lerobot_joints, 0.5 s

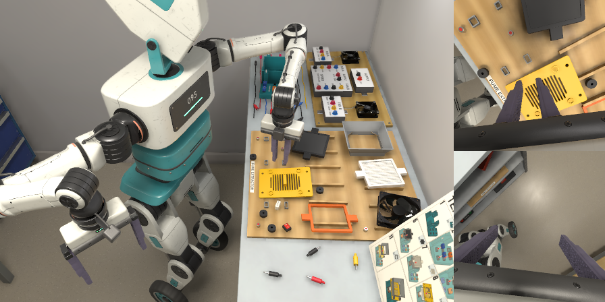R joints 82 112 -54 125 -70 112 -139, 220 -470 229, 0 0 -100, -40 -92 0, 128. L joints 97 41 -100 119 93 -83 -8, 378 142 79, -1 1 -100, 100 8 0, 28. Torso joints 372. Base. Camera 705 -711 993, -39 61 -69, 87 48 -6
{"right_j1.pos": 82.3, "right_j2.pos": 112.2, "right_j3.pos": -54.1, "right_j4.pos": 124.7, "right_j5.pos": -70.1, "right_j6.pos": 111.6, "right_j7.pos": -139.3, "right_grip.pos": 100, "left_j1.pos": 97.2, "left_j2.pos": 40.6, "left_j3.pos": -99.7, "left_j4.pos": 118.9, "left_j5.pos": 92.6, "left_j6.pos": -83.3, "left_j7.pos": -7.7, "left_grip.pos": 22, "t1.pos": 371.7, "forward.pos": 0.0, "left.pos": 0.0, "turn_left.pos": 0.0}

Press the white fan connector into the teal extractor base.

{"right_j1.pos": 82.6, "right_j2.pos": 112.4, "right_j3.pos": -54.7, "right_j4.pos": 124.9, "right_j5.pos": -70.3, "right_j6.pos": 111.2, "right_j7.pos": -139.4, "right_grip.pos": 100, "left_j1.pos": 95.5, "left_j2.pos": 17.0, "left_j3.pos": -99.2, "left_j4.pos": 97.7, "left_j5.pos": 94.2, "left_j6.pos": -81.6, "left_j7.pos": -4.9, "left_grip.pos": 22, "t1.pos": 373.9, "forward.pos": -0.1, "left.pos": 0.0, "turn_left.pos": 0.0}
